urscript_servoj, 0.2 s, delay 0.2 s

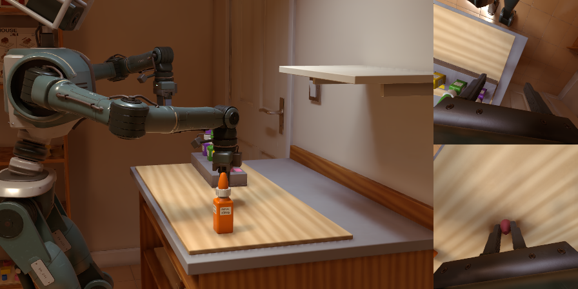R joints 76 43 -83 83 -100 86 -124, 528 -250 903, 0 0 -100, 29 96 1, 21. L joints 92 67 -78 123 -82 100 -107, 369 270 1049, 1 -1 -100, -28 96 -1, 80. Torso joints 415. Base. Camera 358 -1782 1320, 9 98 -18, 100 -10 0
servoj([1.3274, 0.7515, -1.4480, 1.4470, -1.7395, 1.4996, -2.1587]) # right
rq_move(206) # right
servoj([1.5974, 1.1688, -1.3622, 2.1428, -1.4372, 1.7505, -1.8700]) # left
rq_move(69) # left
set_torso([0.415])
set_base([0.000, 0.000, 0.0000])

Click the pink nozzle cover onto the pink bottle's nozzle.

servoj([1.4194, 0.6286, -1.4178, 1.4345, -1.6995, 1.6112, -2.0561]) # right
rq_move(222) # right
set_base([0.000, 0.000, 0.0001])
